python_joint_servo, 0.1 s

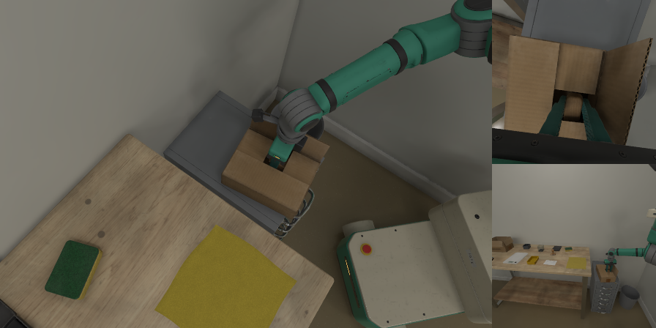R joints 92 71 -113 102 62 -74 55, 443 -348 683, 0 -6 -100, -60 -80 4, 35. Camera 667 23 1572, -14 -37 -92, -98 17 8
arm.servo_j([1.603, 1.240, -1.970, 1.780, 1.089, -1.290, 0.968])
arm.gripper.move(0.035)

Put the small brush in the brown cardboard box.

arm.servo_j([1.532, 1.233, -1.956, 1.667, 1.185, -1.346, 0.910])
arm.gripper.move(0.000)
